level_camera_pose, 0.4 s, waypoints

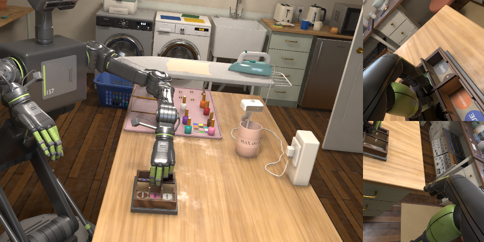R -332 569 984, 1 100 0, 91 -1 -42, 96, tips 15 -12 123, 21 106 124, 4 106 125, -13 107 122, -28 104 102. L -6 723 1100, 2 100 -7, 3 7 100, 2, tips 15 -36 125, 23 -54 125, 7 -53 126, -10 -43 56, -22 -41 51. Base. Camera 1626, 4 41 91, 99 -11 0
R417642496501600500591499458096t500500500i500500500m500500500r500500500l500500500 L499681525502600493503507600002t500500500i500500500m500500500r500500500l500500500 B500500500

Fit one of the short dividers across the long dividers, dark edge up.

R417642496500600499590500456096 L499681525503600493503507600021t500508500i500490500m500488500r500502505l500502505
